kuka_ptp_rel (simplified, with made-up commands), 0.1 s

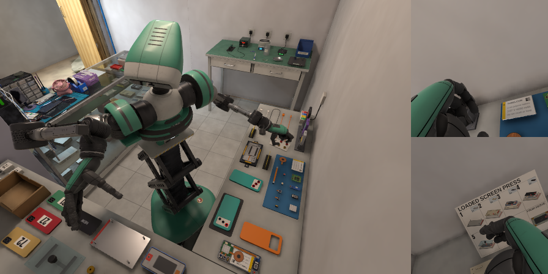R joints 69 113 -31 139 68 -89 149, 382 -433 408, 84 2 -54, -9 -98 -17, 96, tips 15 -12 123, 21 106 124, 4 106 125, -13 107 122, -28 104 102. L joints -7 47 10 128 4 -78 65, 463 425 116, 33 15 -93, -67 -66 -34, 16, tips 17 -25 107, 17 -69 108, 6 -43 74, -10 -40 66, -22 -39 59. Torso joints 297. Base. Camera 764 -399 893, -55 49 -68, 68 74 -2

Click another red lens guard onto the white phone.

R: PTP_REL {A1 0.03, A2 0.05, A3 -0.03, A4 0.03, A5 0.02, A6 0.03, A7 0.01}
L: PTP_REL {A1 0.87, A2 0.13, A3 2.13, A4 -2.51, A5 2.63, A6 -3.37, A7 -1.12}
L: GRIP(16.7)
